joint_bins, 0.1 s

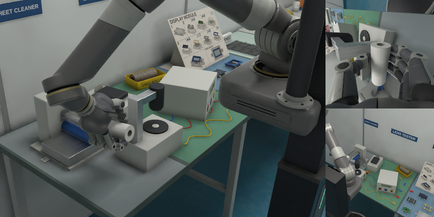R joints -66 54 -10 87 -42 91 -61, 380 338 165, 2 -68 -73, -16 72 -67, 43, tips 0 -33 175, 30 33 178, 0 33 178, -30 33 178. Torso joints 866. Base. Camera -319 1040 769, 53 -70 -47, -78 -62 3

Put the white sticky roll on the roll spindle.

129 127 128 132 133 119 138 47 128 128 128 128 128 128 128 128 128 128 128 128 128 128 128 128
